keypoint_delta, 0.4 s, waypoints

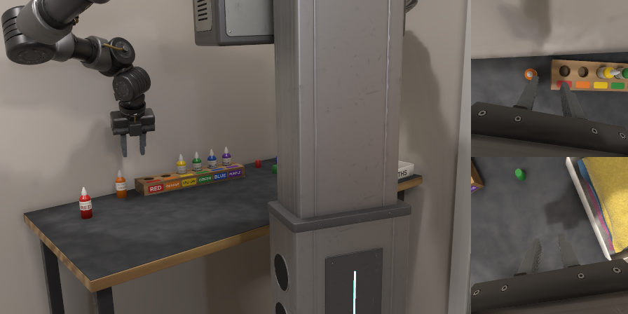R 207 297 1422, -7 98 19, 93 0 36, 30. L -295 293 1359, -13 92 38, 94 0 34, 38. Base. Camera 425, -1 23 97, 100 4 0

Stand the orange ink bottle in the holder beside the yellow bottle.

R500500500 L466512477497499501498499499 B500500500
